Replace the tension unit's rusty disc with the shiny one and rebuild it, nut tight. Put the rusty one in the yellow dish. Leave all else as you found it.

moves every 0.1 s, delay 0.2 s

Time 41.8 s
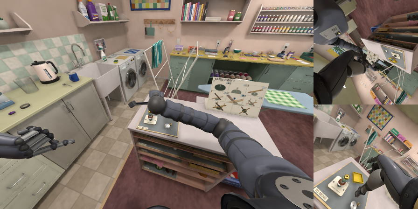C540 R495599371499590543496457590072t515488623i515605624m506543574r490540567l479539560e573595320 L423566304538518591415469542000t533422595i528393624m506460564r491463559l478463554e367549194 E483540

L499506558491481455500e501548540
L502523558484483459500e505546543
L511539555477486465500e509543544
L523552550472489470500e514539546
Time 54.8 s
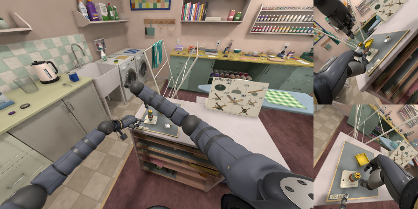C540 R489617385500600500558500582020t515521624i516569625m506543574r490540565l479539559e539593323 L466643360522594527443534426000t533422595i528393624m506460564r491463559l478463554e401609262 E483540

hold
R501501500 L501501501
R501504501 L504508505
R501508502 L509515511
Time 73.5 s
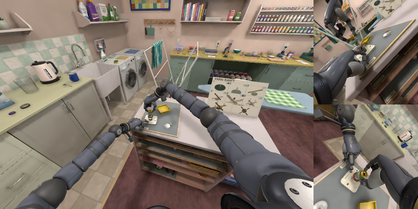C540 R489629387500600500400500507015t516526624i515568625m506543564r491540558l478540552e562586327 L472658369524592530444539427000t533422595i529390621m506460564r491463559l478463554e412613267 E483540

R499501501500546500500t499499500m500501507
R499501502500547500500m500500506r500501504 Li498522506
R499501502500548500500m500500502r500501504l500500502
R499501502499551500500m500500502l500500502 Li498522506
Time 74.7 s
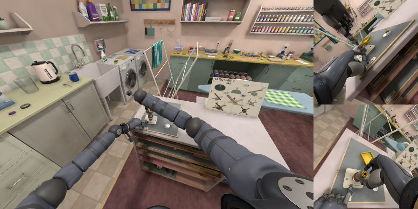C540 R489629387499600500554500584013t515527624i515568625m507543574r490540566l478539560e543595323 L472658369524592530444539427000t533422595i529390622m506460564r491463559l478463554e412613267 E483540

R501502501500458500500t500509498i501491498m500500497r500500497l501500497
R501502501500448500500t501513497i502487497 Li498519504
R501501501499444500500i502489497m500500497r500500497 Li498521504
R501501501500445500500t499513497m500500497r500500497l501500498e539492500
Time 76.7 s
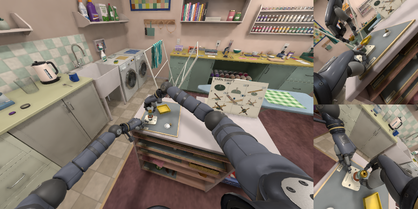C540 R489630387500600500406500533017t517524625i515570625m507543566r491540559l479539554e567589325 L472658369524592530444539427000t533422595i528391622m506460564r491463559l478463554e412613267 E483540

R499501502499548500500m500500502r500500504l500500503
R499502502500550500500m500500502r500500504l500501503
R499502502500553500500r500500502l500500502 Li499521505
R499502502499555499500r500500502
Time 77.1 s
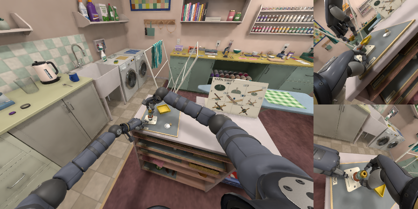C540 R489629386500600499448500586019t515523625i515571625m506543572r490540563l478540557e569592324 L472658369524592530444539427000t533422595i528390622m506460564r491463559l478463554e412613267 E483540

R499501502499556499500m500501501
R499501501500550499500t500506500i500496500
R500501501500536499500
R500501501499522499500t500506500i500496500
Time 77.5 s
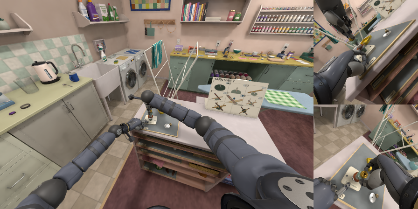C540 R488629387499600500525500597019t515523625i515571625m506543574r490540566l478540559e553595324 L472658369524592530444539427000t533422595i529390622m506460564r491463559l478463554e412613267 E483540

R501501501499510499500i500496500
Rt500504499 Li498520504
Rt501508497i501493498m500500498r500500498l501500498
Rt501513496i502489497m500500497r500500497
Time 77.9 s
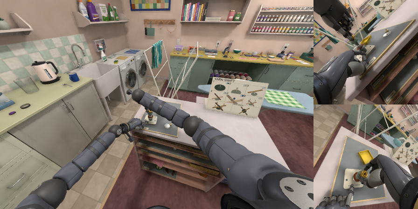C540 R489629387499600500559500581012t515528625i515567625m506544574r490540566l478540559e542594323 L472658369524592530444539427000t533422595i529390622m506460564r491463559l478463554e412613267 E483540

Rm500500497l501500497
Rt500514496i501489497m500500497r500500497
R500501502m500500497r500500497l500500498
Rt501513497m500500497l500500498 Li498520505
Rm500500497r500500497l500501498
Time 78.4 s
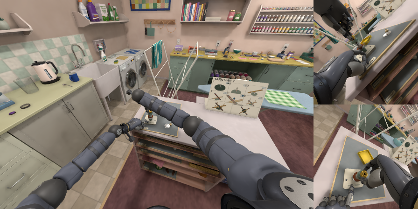C540 R489629386500600500559500581010t515529624i516565625m506544570r490540562l479540556e542594323 L472658369524592530444539427000t533422595i529390621m506460564r491463559l478463554e412613267 E483540

hold
R501501502m500500497r500500497l500501498
hold
R500501502500494500500m500500497r499501498l500501498
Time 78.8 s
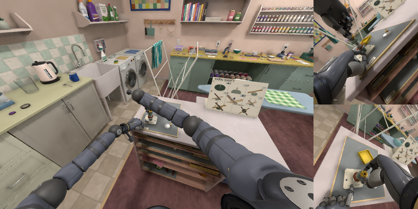C540 R489629387500600500559500581010t515529624i515565625m507544567r491540559l479541554e542594323 L472658369524592530444539427000t533422595i529390621m506460564r491463559l478463554e412613267 E483540

R500501502500485500500
R501501502500470500500e532501502
R501501502500455500500m500501499r500501499l500500499 Li498521506
R501501502499447500500
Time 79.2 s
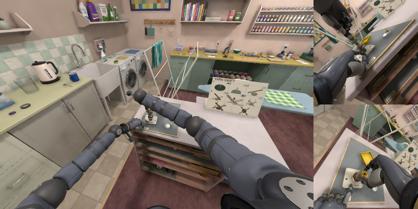C540 R489629387500600500545500589010t516529624i515565625m507544564r490541557l478542552e545595323 L472658369524592530444539427000t533422595i529390621m506460564r491463559l478463554e412613267 E483540

R500501502499444501500
R500501502500446501500t499514496r500502499 Li498521505
R500501502501449501500e529487502 Li498520505
R500501502500451501500
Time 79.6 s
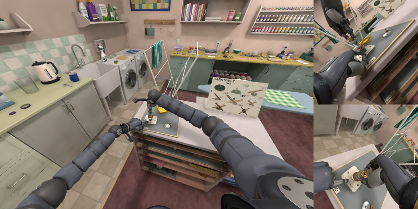C540 R489630387500600499470501595011t516529625i515565625m507545563r490542556l478541551e563594323 L472658369524592530444539427000t533422595i529390622m506460564r491463559l478463554e412613268 E483540

R500500503500453501500
R500500503500454501500
R500501503500455501500 Li499520504
R500501503499455501500t499511497 Li499519504
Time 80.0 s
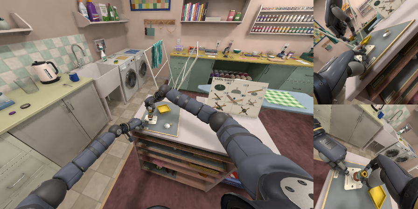C540 R489629387501600500415501553010t516530624i515565625m507545563r490543556l478541551e570589325 L472658369524592530444539427000t533422595i528390622m506460564r491463559l478463554e412613267 E483540

R499500502499461501500t499505499i501495499
R499500502500471501500t500499500i500499500 Li499520505
R499500502500487501500t500498500i500501500
R500501501500505500500t500497500i500503500
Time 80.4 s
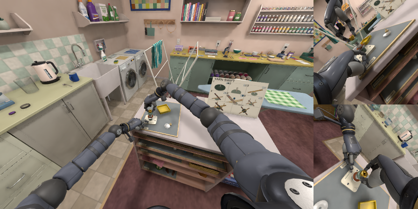C540 R489629387500600500400500496011t516530624i515566625m507545563r490543556l478541551e560585328 L472658369524592530444539427000t533422595i529390621m506460564r491463559l478463554e412613267 E483540

R500501501500524499500t499497500i500504500
R500502501499538499500
R499501501499544501500t499497500i500501500m500499505r500499502l501498502e528514489 Li498521505
R499501501500545501500m500500506r500498506l501498505e518518488
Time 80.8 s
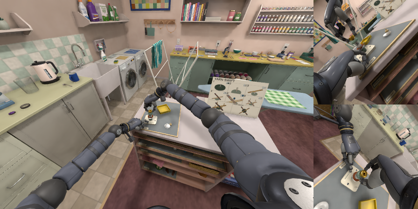C540 R489629387501600500401501513016t516526625i515569625m507545563r490543556l478541551e561586327 L472658369524592530444539427000t533422595i529390621m506460564r491463559l478463554e412613267 E483540

R499501501500545500500m500500506r500498504l500499504
R499501502499547500500m500500506r500497504l500499503
R500501502499549500500i500501500m500500502r500498504l500500502
R500502502500551500500m500500502
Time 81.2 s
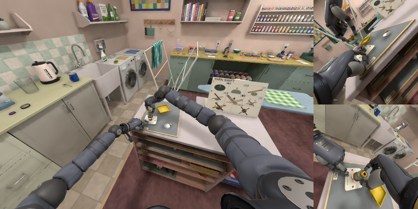C540 R489629387500600500430500571018t515524625i515570625m507544569r490541560l478540555e569592323 L472658369524592530444539427000t533422595i529390621m506460564r491463559l478463554e412613267 E483540

R499502502500554499500m499500502l501500502
R499502502499555499500m499499503r500501502
R499501502499555499500m500500502l500500502
R499501501499547499500t500506500i500495500r500501502l500500502
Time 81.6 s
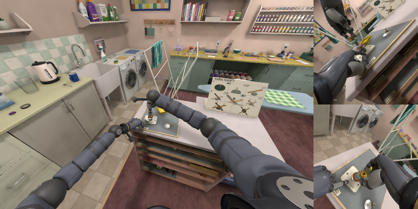C540 R489629387499600500499500600019t515524625i515571625m506544572r490539564l479539557e561596323 L472658369524592530444539427000t533422595i529390621m506460564r491463559l478463554e412613267 E483540

R499502500499534499500m500500501
Ri500495500
R501501501500496499500t500501500i500499500 Li498521505
R501501502500476499500t500505499i500496499m500500499r500500499l500500499e525501502
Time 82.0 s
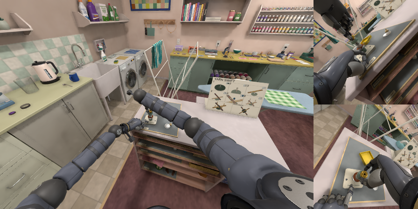C540 R489629387499600500556501583013t515527625i515567625m506544574r490540566l479539559e543596323 L472658369524592530444539427000t533422595i529390621m506460564r491463559l478463554e412613267 E483540

R501501502500459500500t501510497i501491497m500500497r500500497l500500497
R501501502500449500500t501513496i502488497l501500497
R501501502500444500500t500513496i502490497m500500497r500500497
R501501502500445500500t498514496i501490497m500500497r500500497l501501498e541492500
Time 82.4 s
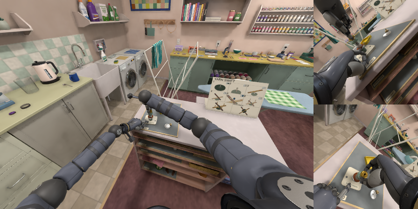C540 R489629387500600500517500599011t517528625i515564625m506543572r490540565l478539558e552596323 L472658369524592530444539427000t533422595i529390621m506460564r491463559l478463554e412613267 E483540

R501501502500448501500m500500497l501500498
R501501502499450501500m500500497r500500497l500500498e521485503
R501501503500452501500m500500497r500500497l500500498
R502501504500454501500
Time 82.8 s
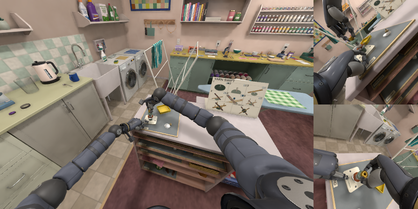C540 R488629386500600500442500581010t517529624i515564625m506544569r490540561l479540555e568594323 L472658369524592530444539427000t533422595i529390621m506460564r491463559l478463554e412613268 E483540

R501501504500454501500i502489497m500500497r500501497l500501498
R501501504500453501500
R500501503500458501500t499507499i501494499m500500499r500500499 Li498522505
R500500503500468501500t500501500i500499500m500500501r500499501l500499501
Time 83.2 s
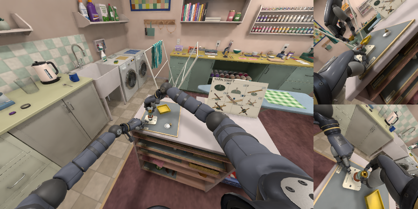C540 R489629387500600500403500526010t517530624i515565625m506544566r491540558l479540553e567589325 L472658369524592530444539427000t533422595i529390621m506460564r491463559l478463554e412613268 E483540

R500500503500483500500t500498500i500501500m500500502
R500501503500502500500t499497500i499502500r500500501
R500501502500520500500t499497500i500503500 Li499522505
R500502501500535500500
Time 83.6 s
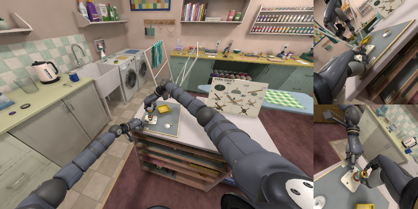C540 R489629387500600500401500490012t518528625i516567625m506544566r491540559l479539553e556584328 L472658369524592530444539427000t533422595i529390621m506460564r491463559l478463554e412613267 E483540

R500501501499543500500t500497500i500501500m500500501r500500501l500500501
R499501501499546501500t499497500m500500504r500500502l500500502
R499501501500546500500i500501500m500500506
R499501501500546500500t499499500i500501500r499501504
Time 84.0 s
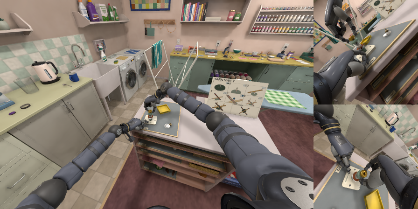C540 R489629387500600500409500541016t517525625i515569625m506544567r491540559l478539554e566589325 L472658369524592530444539427000t533422595i529390621m506460564r491463559l478463554e412613267 E483540

R499501502500548500500m500500502r499500504l500500502 Li498521505
R499501502499550500500t499500500m500500502r500500504
R499501502499553500500r500500502
R499501502500555500500r500500502l501500502
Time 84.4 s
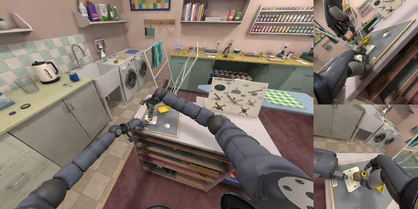C540 R489629387500600500456500590018t516523625i515570625m506543572r490540564l478539556e569592323 L472658369524592530444539427000t533422595i529390621m506460564r491463559l478463554e412613267 E483540

R499502502500556499500
R499501502499550499500t500506500i500496500l501500502
R500501501499536499500
R500501500499522499500i500496500l500500501
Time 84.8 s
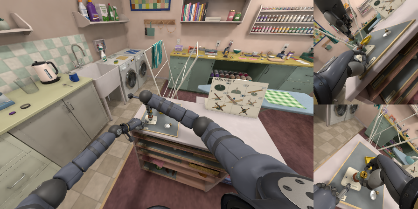C540 R489629387499600500534500594018t515523625i515570625m506543574r490540566l479539558e553595324 L472658369524592530444539427000t533422595i529390621m506460564r491463559l478463554e412613267 E483540

R501501501499510499500t500501500
Rt500505498i500497499r500500499
Rt500507498i500494499m500500497r500500497l500500498
Rt500506498i500496499
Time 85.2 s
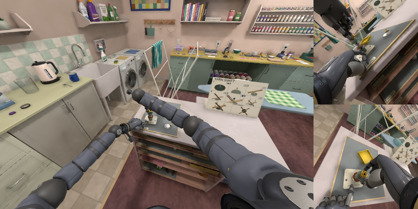C540 R489629387499600500559500581013t515527625i515566625m506543574r490540566l479539559e542594323 L472658369524592530444539427000t533422595i529390621m506460564r491463559l478463554e412613267 E483540

R500501502500497500500t500506499m500500497r500500497l501500497
R500501502500490500500i501496499m500500497r500500497
R500502502500478500500t500507499m500500497r500500497l501500498
R500502502500462500500t500508498i501495499m500500497r500500497l500500498e539502502
